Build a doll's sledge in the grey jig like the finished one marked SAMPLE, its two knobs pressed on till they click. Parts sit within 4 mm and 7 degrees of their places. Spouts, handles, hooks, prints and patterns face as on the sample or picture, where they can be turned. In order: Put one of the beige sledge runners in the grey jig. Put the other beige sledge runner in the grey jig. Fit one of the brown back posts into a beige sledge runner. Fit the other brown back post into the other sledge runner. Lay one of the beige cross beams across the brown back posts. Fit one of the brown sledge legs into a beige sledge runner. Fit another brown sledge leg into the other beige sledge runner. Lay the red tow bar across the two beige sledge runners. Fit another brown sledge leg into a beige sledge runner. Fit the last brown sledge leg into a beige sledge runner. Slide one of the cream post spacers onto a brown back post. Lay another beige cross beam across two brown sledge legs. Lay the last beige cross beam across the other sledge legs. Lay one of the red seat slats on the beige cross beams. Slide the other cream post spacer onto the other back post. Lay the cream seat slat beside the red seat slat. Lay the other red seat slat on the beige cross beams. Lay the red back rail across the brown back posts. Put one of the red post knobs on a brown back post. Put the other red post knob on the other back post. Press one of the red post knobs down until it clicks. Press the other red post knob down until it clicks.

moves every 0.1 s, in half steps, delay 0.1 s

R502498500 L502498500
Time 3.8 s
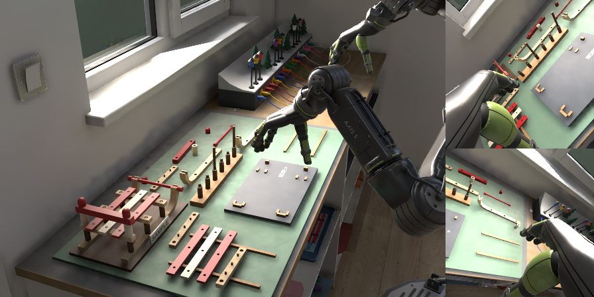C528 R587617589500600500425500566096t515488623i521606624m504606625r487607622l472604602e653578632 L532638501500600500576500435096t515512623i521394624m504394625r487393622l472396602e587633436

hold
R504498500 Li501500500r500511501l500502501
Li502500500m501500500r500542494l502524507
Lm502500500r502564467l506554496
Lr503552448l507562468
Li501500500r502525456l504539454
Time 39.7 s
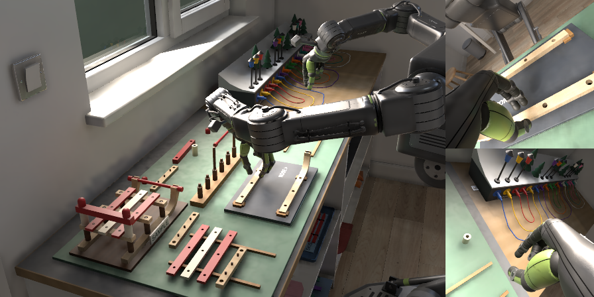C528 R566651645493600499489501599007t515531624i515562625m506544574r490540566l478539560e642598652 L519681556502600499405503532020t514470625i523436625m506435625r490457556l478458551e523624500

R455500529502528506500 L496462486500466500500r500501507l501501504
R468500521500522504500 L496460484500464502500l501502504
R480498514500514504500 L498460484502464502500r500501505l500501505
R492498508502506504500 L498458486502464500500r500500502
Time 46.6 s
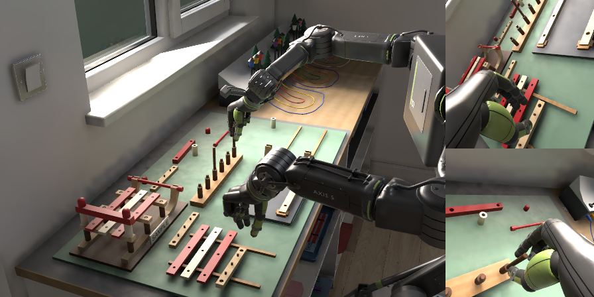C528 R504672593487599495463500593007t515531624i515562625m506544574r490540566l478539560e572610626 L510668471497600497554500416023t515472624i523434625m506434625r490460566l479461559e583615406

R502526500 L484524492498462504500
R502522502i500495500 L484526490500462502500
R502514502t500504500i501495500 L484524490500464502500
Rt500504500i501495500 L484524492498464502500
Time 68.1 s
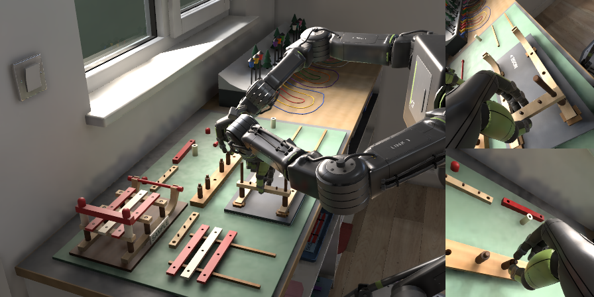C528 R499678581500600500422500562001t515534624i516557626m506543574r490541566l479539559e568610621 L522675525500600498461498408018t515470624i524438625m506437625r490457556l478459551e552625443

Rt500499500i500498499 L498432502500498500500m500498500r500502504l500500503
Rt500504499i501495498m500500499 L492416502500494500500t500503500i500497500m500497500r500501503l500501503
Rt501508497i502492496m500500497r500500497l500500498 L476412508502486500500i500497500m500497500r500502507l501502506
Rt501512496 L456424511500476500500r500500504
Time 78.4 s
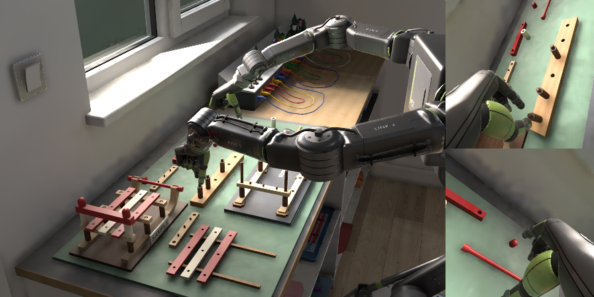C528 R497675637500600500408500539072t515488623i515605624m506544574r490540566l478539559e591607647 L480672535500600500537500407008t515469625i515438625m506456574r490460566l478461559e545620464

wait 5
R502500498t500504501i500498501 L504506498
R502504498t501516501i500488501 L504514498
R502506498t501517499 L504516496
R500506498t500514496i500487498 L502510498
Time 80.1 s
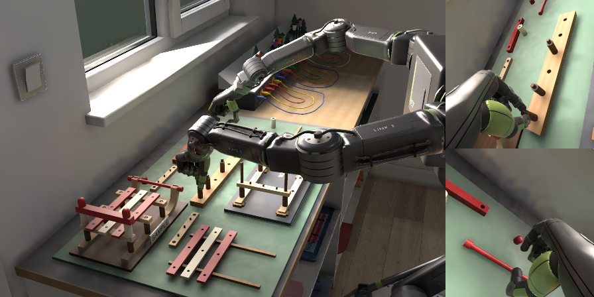C528 R497681637500600500408500539014t517526607i517567608m506544574r490540566l478539559e590609646 L480677535500600500537500407000t515464625i516443626m506456574r490460566l478461559e545621464

R502512498t500499500i500499500 Lt501488496i502510496l501499497
R502512498t500498500i501495499m500500499r500500499l500500499 L504494498m500500497r500500497
R502510498t500502500i500498500m500500501r499500500l501500500 L502478498m500500497r500500497l501499498
R500506498t501505500r500500501 L502456498i501510497m500500497r500500497l501500498
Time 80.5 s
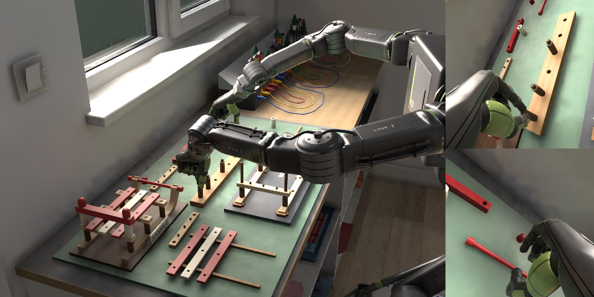C528 R497684637500600500408500539015t517524606i518565607m506544573r490540566l478539559e590611646 L481677535500600499536500407000t515462624i517444625m506456571r490460563l479460556e545621464

R500504498t501505500m500500501r500500501 L502430498m500500497r500500497l500500498
R502504498t500500499i500499500 L502412498m500500497r500500497l500500498
R504504498t500501499i501496499m500500499r500500498l500500499 L502400498
R502504498t500499500i500499500m500500499r500500499l500500501 L506394500m500500497r500499497l500499498e496444502
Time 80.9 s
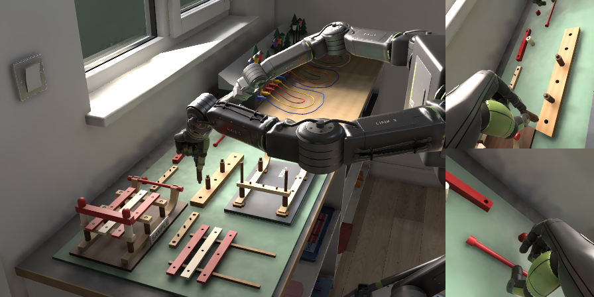C528 R497686637500600500408500539012t517527606i518564608m506544574r490540566l479539559e589612645 L480661535500600499537500407000t515462624i516444626m506456567r490460559l479460554e545615463

R502504498t500503500i500498499m500500499r500500499l500500499 L522396500
R502504498t500501501i499502501m500500501r500500501l500500501 L542406501
Rm500500501 L570444501i502510496m500499498r499499499l500499499
L594484502
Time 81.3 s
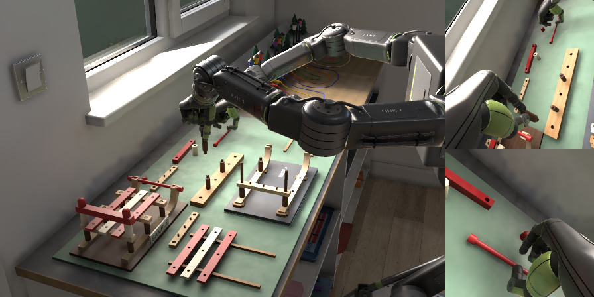C528 R497688637500600500408500539009t517529606i518563608m506543574r490540566l479539559e589612645 L487640535499600499537500407000t515462624i516444626m506456565r490459557l479459552e545604459

L604514500e517500440
L604526502t502490497m500500499r500499499l500500499e519502446
Re496494496 L606532504e519506454
L606532504e515510464
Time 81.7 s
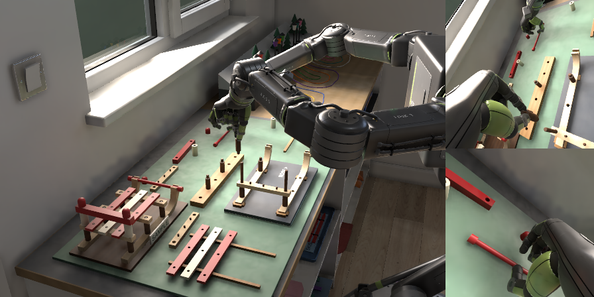C528 R497688637500600500408500539010t517529607i517564608m506543574r490540566l479539560e589613645 L509644535499600499537499407000t515462624i517444625m506455563r490458556l478458551e549603445

L604530504e513506472
L602538502e513506474
L596548502e508516482
L586558502
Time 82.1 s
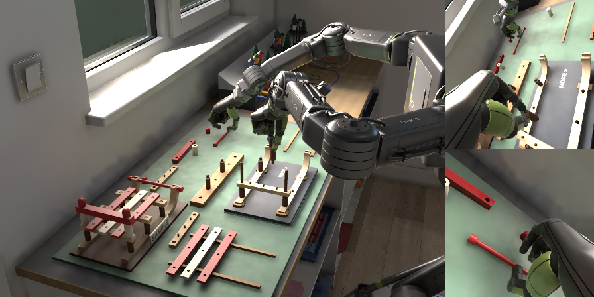C528 R497688637500600500408500539010t517529607i517564608m506543574r490540566l479539560e589612645 L532652536499600499537500407000t516462624i517444625m506455563r490458556l478458551e552604438

L560568501
L534574499
L516560498
L506540498
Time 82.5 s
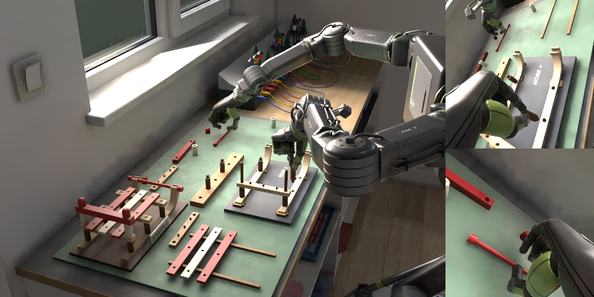C528 R497688637500600500408500539010t517529607i517564608m506543574r490540566l479539560e589612645 L543667536500600499537500407000t516462624i517444625m506455563r490458556l478458551e553612437

L504520498
hold
hold
L500498498
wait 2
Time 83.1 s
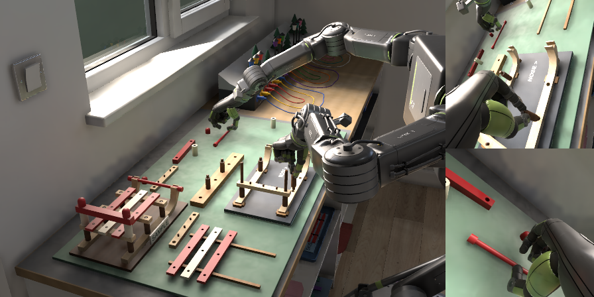C528 R497688637500600500408500539010t517529607i517564608m506543574r490540566l479539560e589612645 L543671536500600500537500407000t516462624i517444625m506455563r490458556l478458551e553615437

hold
L500498500
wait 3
L502500498
L504502496504500502500
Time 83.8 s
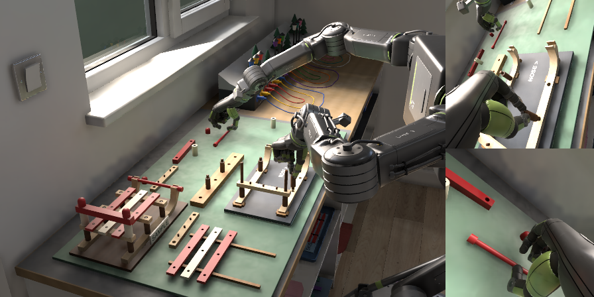C528 R497688637500600500408500539010t517529607i517564608m506543574r490540566l479539560e589612645 L543671536500600500537500407000t516462624i517444625m506455563r490458556l478458551e553615437

hold
L502500498504500502500
L502502498504500502500
L502504498
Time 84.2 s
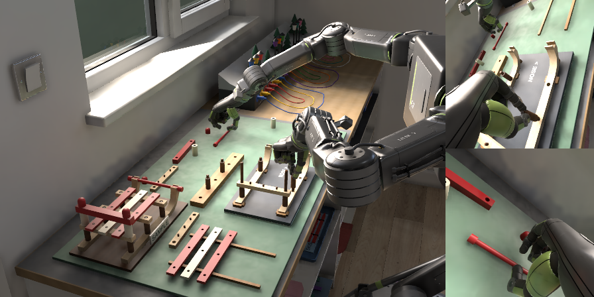C528 R497688637500600500408500539010t517529607i517564608m506543574r490540566l479539560e589612645 L543672536499600502537503407000t516462624i517444625m506455563r490458556l478458551e554617436

L502506498
L502508498502500500500
hold
hold
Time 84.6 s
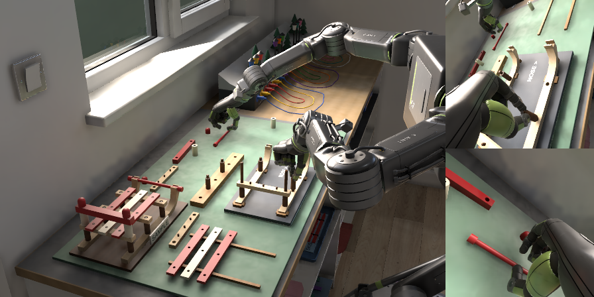C528 R497688637500600500408500539010t517529607i517564608m506543574r490540566l479539560e589612645 L543674536498600504537504407000t516462624i517444625m506455563r490458556l478458551e554618435

hold
L502504498
L502510498
L502514496
L502516496
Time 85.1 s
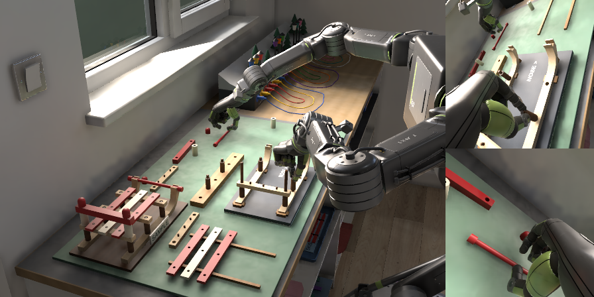C528 R497688637500600500408500539010t517529607i517564608m506543574r490540566l479539560e589612645 L543674536498600504537504407000t516462624i517444625m506455563r490458556l478458551e555619435

L502518496
L502518496
hold
hold
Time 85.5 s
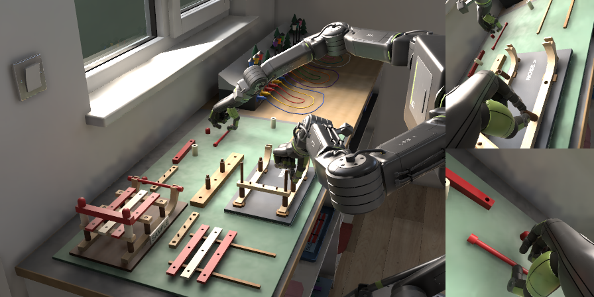C528 R497687637500600500408500539010t517529607i517564608m506543574r490540566l479539560e589612645 L543676536498600505537505407000t515462624i517444625m506455563r490458556l478458551e555620435

R500510500498500500500 L502508496t503491497i501508498r500499500
R500520500 L502502498t502494498i501506498
R502522498 Lt500498499i500502499r499500500
R502520498t500505500i501495500 L502502498500500500500t500501500i500499500r500501500
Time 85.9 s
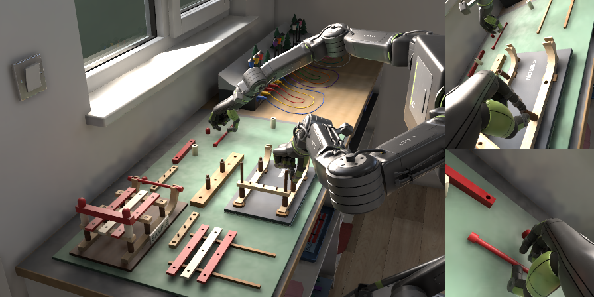C528 R497690637500600499408501539010t517529607i517564608m506543574r490540566l479539560e588613644 L543675536498600504537505407000t516462624i516444625m506455563r490457556l478458551e555619435

R502518498 Lt500503500i500497500
R502516498i501494500 L502500498t500503500i500497500
R502508500t500502500i500494500 L502486498t500503500
Ri500495500 L498466500e496474500
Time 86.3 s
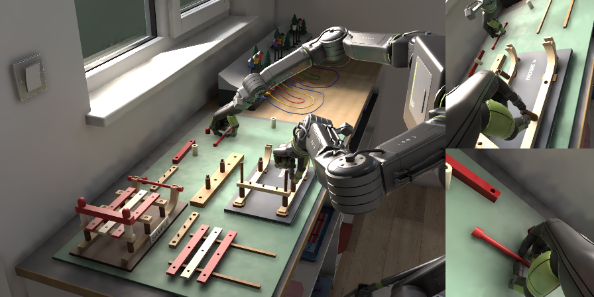C528 R497695637500600499408500539003t517533607i518560608m506543574r490540566l479539560e588615643 L543675536498600504537504407002t515465624i517441625m506455563r490458556l478459551e555620435

Rt500502500i500495500 L486444502i499499500m500500502r500501502l500501501
Rt500503499i501494499 L470436505t500502500i499497500m500503504r500501506l501502505
Rt500499499i500499499 L442450509t500503500m500500505r500500505l501501504
R502502498t501501498i501497498m500500499r500500499l500500499 L418468512498500498500m500502506r500501503l501502504
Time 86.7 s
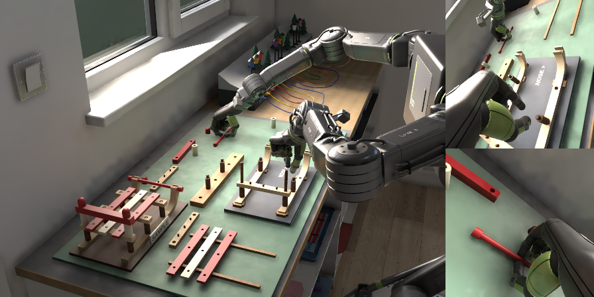C528 R497695637500600499408500539000t517535607i519556609m506543574r490540566l479539560e587615643 L540665536498600504537504407004t515466624i516439625m506456564r490459558l478460552e554613435

R502502498t501503498i501496498m500500497r500500497l501500497 L408480514m500500507r500500502l500501504
R504498496500502500500 L406486514498500500500r500500502
R508486490500506500500m500500497r500500497 L406486514498500500500m500499504r500500502l500499503e479494548
R514476484500510500500t500504499m500500497r500500497l501500497 L406486514498500500500r500500502l501500502e479496554
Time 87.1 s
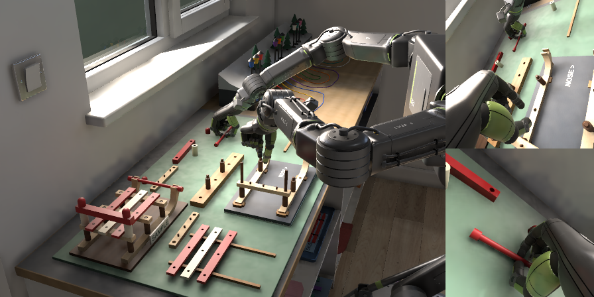C528 R497695637500600499408500540000t518535606i519555608m506543572r490540564l479539557e588615643 L520661540499600502537502407007t515469624i516437625m507457572r490459562l478461558e550610443

R523470472500520500500i500496498m500500497 L406488514r500500502l501500501e479498560
R531472461500528500500m500500497r500500497 L406492512498500502500r500500502
R539476453500534500500m500500497r500500497l500501498 L410506510
R539472451500536500500 L418526510498498500500r500501501
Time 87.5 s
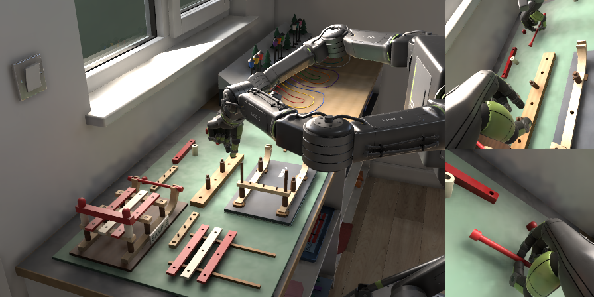C528 R501691631500600499415500553000t518535606i519554608m506544568r490540561l479539555e589613645 L499659544500600500536500407007t515469624i516437625m507456574r490459565l479461559e545610456

R541476449500536498500m500500497r500501498 L444550505
R543476447500538498500 L470560501
R543474447500538500500m500501498l500501499 L488552498
R541472447500538500500 L498534498
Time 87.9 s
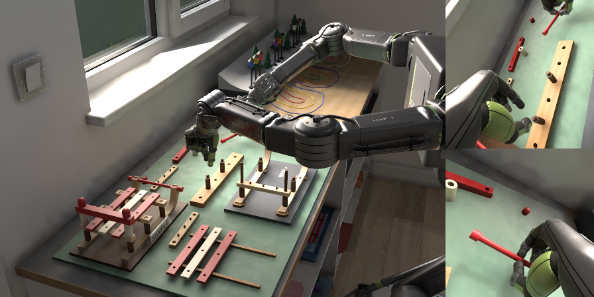C528 R510686620499600499433500574000t518535606i519554608m506544565r491540558l479540553e587611643 L486668546501600499537499407007t515469624i516437625m507456574r490460566l479461559e544616468

R541474447500538498500r499501499 L502516498500500502500
R543476447500538498500
R543476447500538498500
R543476447500538498500 L502498498
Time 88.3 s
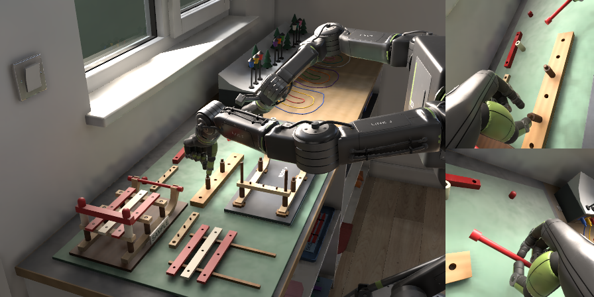C528 R518680609498600500457500590000t518535606i519554608m506545564r490541558l479541552e582611639 L485673546500600499537499407007t515469624i516437625m507456574r490460566l479461559e544619469

R541476447500538498500e467490461
R541478447500536498500e465474457
R543476447500536498500e467466457 Le500500504
R543476447498538498500e471464455 Le500502504
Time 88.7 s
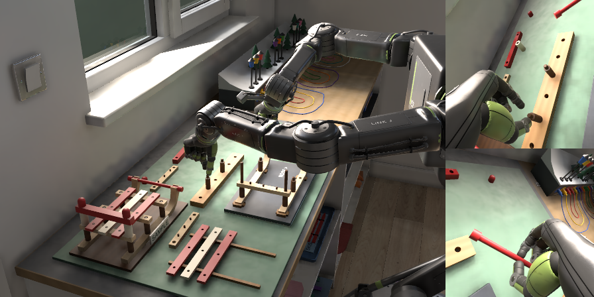C528 R527675598499600500485500599000t518535606i519554608m506545564r490541558l479541552e575608631 L485673546500600499537499407007t515469624i516437625m507456574r490460566l479461559e544619469

R541476449498538498500e471460451
R541476449500538498500e475456451
R543476449500538498500e479456452
R543480449498538498500e483460454
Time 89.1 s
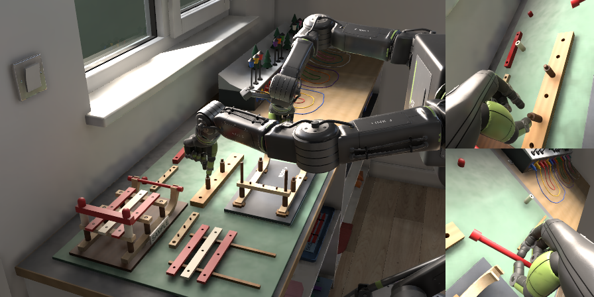C528 R536670587499600500513500599000t518535606i519554608m506545564r490541558l479541552e569599621 L485673546500600499537499407007t515469624i516437625m507456574r490460566l479461559e544619469

R535500455498532498500e485476460
R529524465500526498500e485492462
R518534480500516498500e489500472
R506532492e492504482
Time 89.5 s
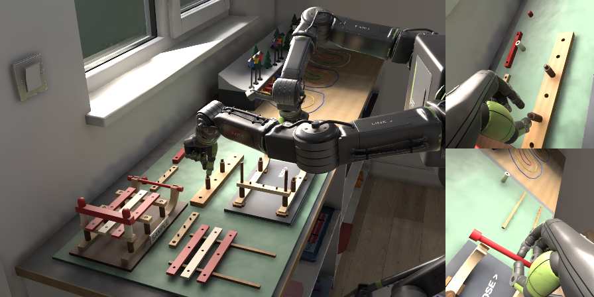C528 R543671577499600501537500593000t518535606i519554608m506545564r490541558l479541552e565593612 L485673546500600500537500407007t515469624i516437625m507456574r490460566l479461559e544619469

R502520498e496508494
R502506500498500500500
R502498500
hold
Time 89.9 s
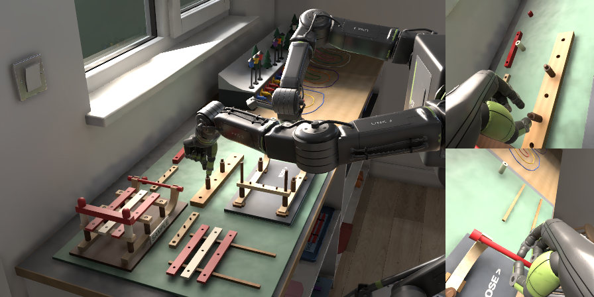C528 R544676576500600500540500592000t518535606i519554608m506545564r490541558l479541552e564594610 L485673546500600500537499407007t515469624i516437625m507456574r490460566l479461559e544619469

hold
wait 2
R502498502 L504496500
hold
hold
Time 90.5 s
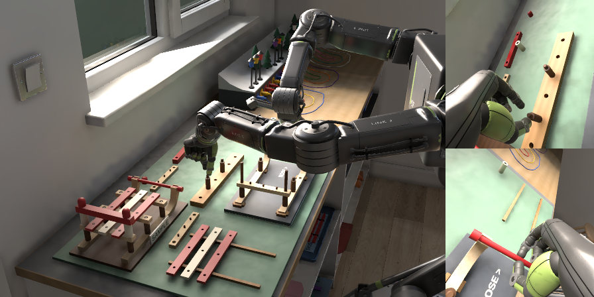C528 R544676576500600500540500592000t518535606i519554608m506545564r490541558l479541552e565594610 L485673546500600500537499407007t515469624i516437625m507456574r490460566l479461559e544619469

L502498500
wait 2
R500500500500502500500
R502500500502504502500
R502500502502504502500
R502500502500504500500
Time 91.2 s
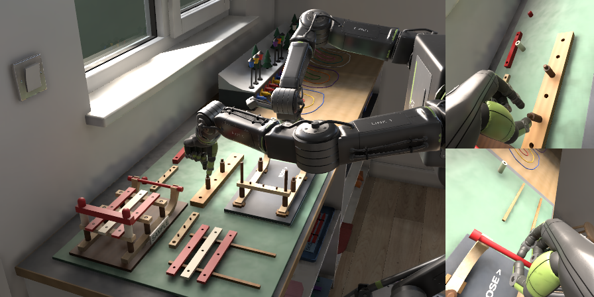C528 R544676576499600500541500591000t518535606i519554608m506545564r490541558l479541552e564595610 L485673546500600499537499407007t515469624i516437625m507456574r490460566l479461559e544619469

R502502502500506500500
R502502500
R502502500
R502504500
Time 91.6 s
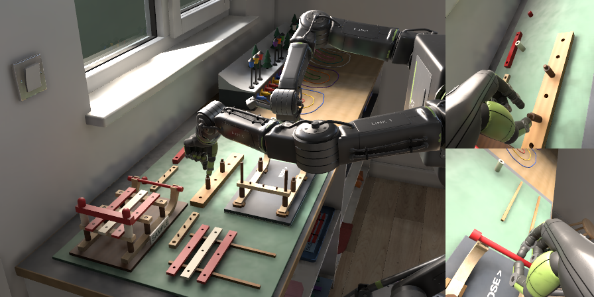C528 R544677577499600501544500590000t518535606i519554608m506545564r490541558l479541552e564595610 L485673546500600500537499407007t515469624i516437625m507456574r490460566l479461559e544619469

R502506500
R502508500
R502510500
R502508500
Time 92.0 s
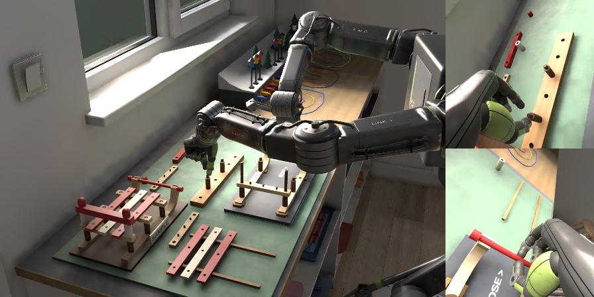C528 R544678577499600501544500590000t518535606i519554608m506545564r490541558l479541552e564596610 L485673546500600500537499407007t515469624i516437625m507456574r490460566l479461559e544619469

R502504500500502500500
hold
R502498498
hold
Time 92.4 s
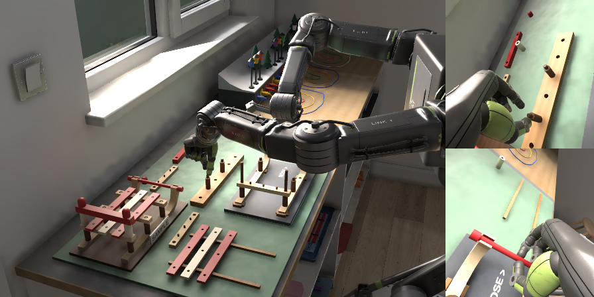C528 R544680577499600501545499589000t517535606i519554608m506545564r490541558l479541552e564597610 L485673546500600500537500407007t515469624i516437625m507456574r490460566l479461559e544619469

Rt500502499i500498499 L502502500
Rt500500499i500499500 L504512500
Rt500498500i500502500 L504520500t500497500i500504500
Rt500496500i499504500 L502520500
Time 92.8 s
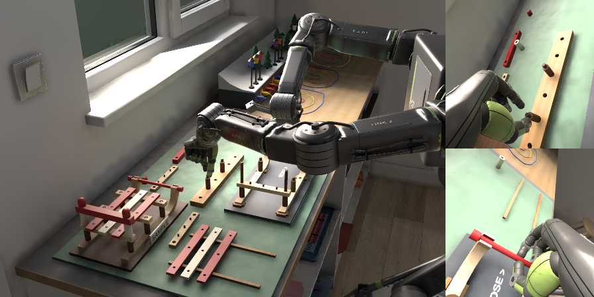C528 R544679577499600501545500589000t517535606i519555608m506545564r490541558l479541552e564597610 L485675546500600500537500407007t515469624i516437625m507456574r490460566l479461559e544619469

R500490502t500493500i499509499m500500502r500500502l500500502 L502512500i500504500
R498472506500498500500t500494501i499509500m500499506r500498503 L502504498t500497500i501505500
R488458520500492500500t500491502i499511500m500499507r500499506l500498505
R473456541500486502500t500496500m500499507 Lt500497500i501505500
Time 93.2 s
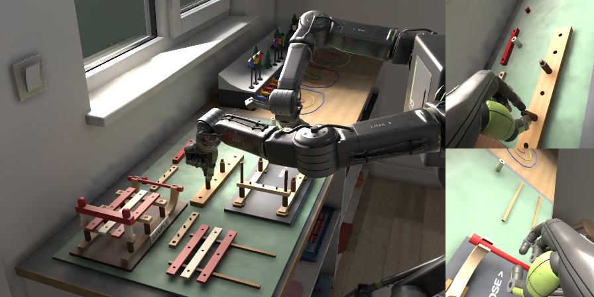C528 R543676578499600501544500590011t517528606i518564608m506544568r490540560l478541554e564596611 L485678546500600500537500407001t515465624i516443626m507456574r490460566l479461559e545621470

R459458561500482502500r500500504l501499504 Lt500501500i500501499
R448460573500476500500m500500503 Lt500497499i500504498m500500499
R444460579500474500500r500500502l501500502 Lt501493498i501507497m500500497r500500498l500500498
R446462579502476500500l500500501 Lt501492498r500500497
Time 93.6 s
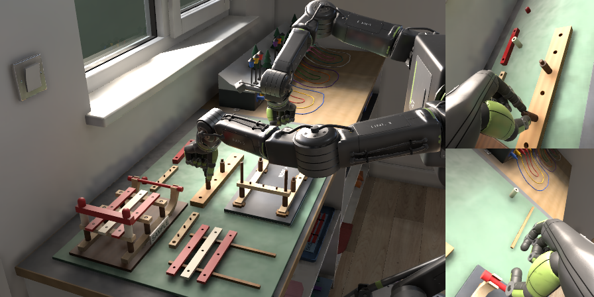C528 R533667592499600500529500596017t517524606i517570608m506543573r490540565l479539559e569590618 L485678546500600500537500407000t515465624i516445625m507456574r490460566l479461559e545621470

R446462577502476500500 L504488500t501491498i501507498m500500497l501500497
R446460577500474500500 L506472500t501491497i502509497m500500497r500500497
R446460577500474500500 L522466500t501490497m500500497r500500497l501499497
R446460577500474500500 L554474503i502510497m500500497e501480460
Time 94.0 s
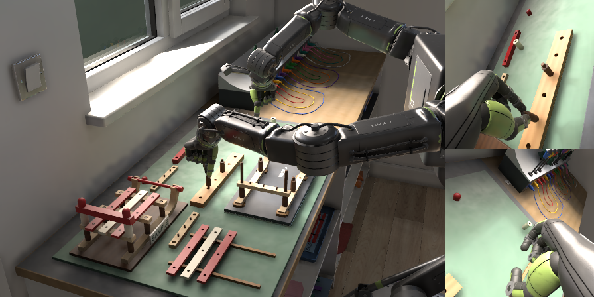C528 R521659610500600500510500599017t517524606i517570608m506543574r490540566l478539559e575586627 L486674547500600500537500407000t516464624i517445625m507456570r490460562l479461556e545620469

R448462573502476502500 L578482504m500500497r500500497l500500498e503474448
R455466563502478502500e512490510 L594488504m500500497l500500498
R465472549500482500500 L594490506m500500497r500499497l500500498
R475480535500488500500 L584490506
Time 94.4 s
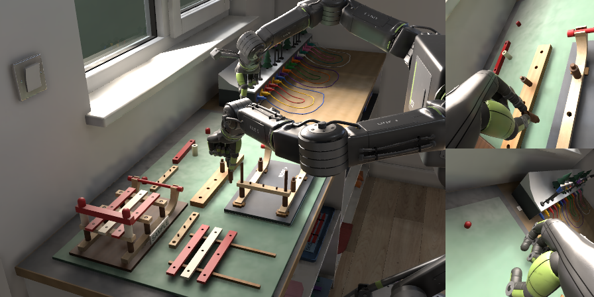C528 R510651625500600500493500600017t517524606i517570608m506543574r490540566l478539559e580583631 L504671547500600499537499407000t515463624i517446625m507456566r491460559l479461553e545615458

R486488522502494502500 L564496503m500499498l500499499
R494494506 L542504503m500499498r499499499l500499499
R500496498500498500500 L524506500
hold
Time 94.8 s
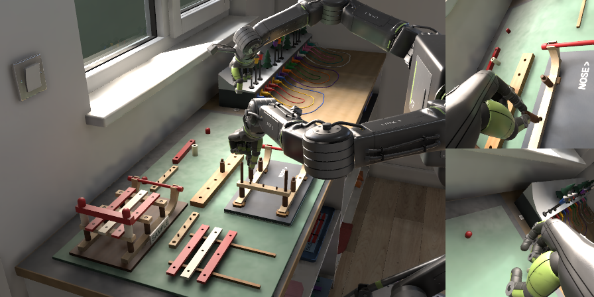C528 R507650630500600500488500599017t517524606i517570608m506543574r490540566l478539559e580583632 L516671548500600499537499407000t515463624i517446625m507455563r490459557l479460552e546613453

Lr500499499l500499499
hold
hold
L502498498504500502500
L500496498510500504500
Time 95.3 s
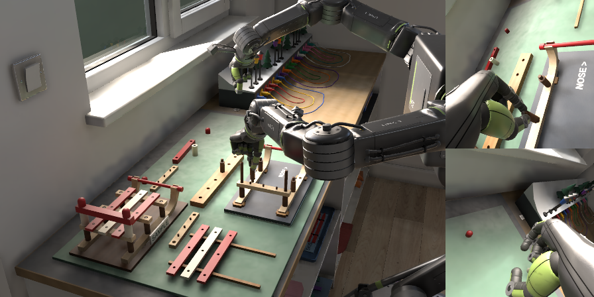C528 R507650630500600500488500599017t517524606i517570608m506543574r490540566l478539559e580583632 L516671548500600500537500407000t515463624i517446625m507455563r490458556l478458551e546613453

L500498498510500504500
L500500496508500502500
L502504498506500502500
L502506500
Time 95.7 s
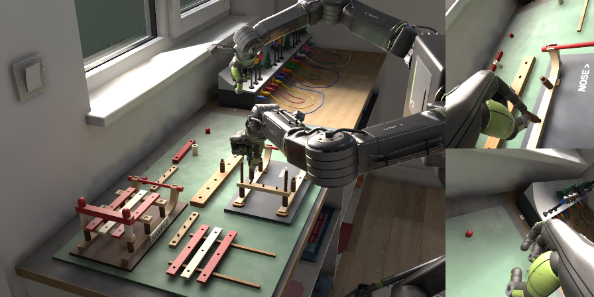C528 R508649629500600500488500599017t517524606i517570608m506543574r490540566l478539559e580583632 L516671548498600506537507407000t515463624i517446625m507455563r490458556l478458551e547615450

R502498500 L502508498t503490497r500499499
L502508498
hold
hold
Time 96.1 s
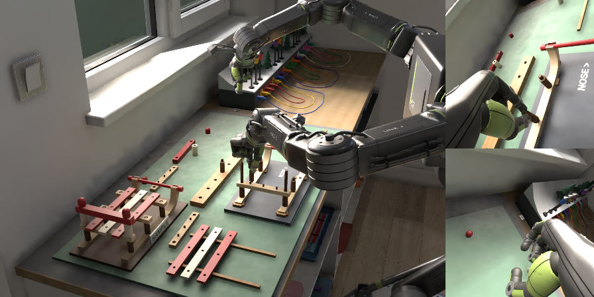C528 R508650630500600500488500599017t517524606i517570608m506543574r490540566l478539559e580583632 L516673548497600507537508407000t516463624i517446625m507455563r490457556l478458551e548617450

hold
L502504498
L500508498502500498500
L500510496
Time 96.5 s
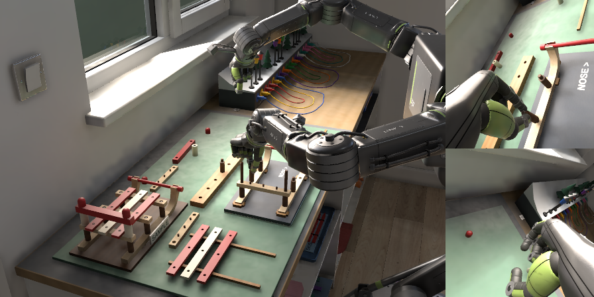C528 R508650630500600500488500599017t517524606i517570608m506543574r490540566l478539559e580583632 L516674548497600507537508407000t517463624i517446625m507455563r490457555l478458551e548617450

L502512496
L504514496
L504518496
L502520496
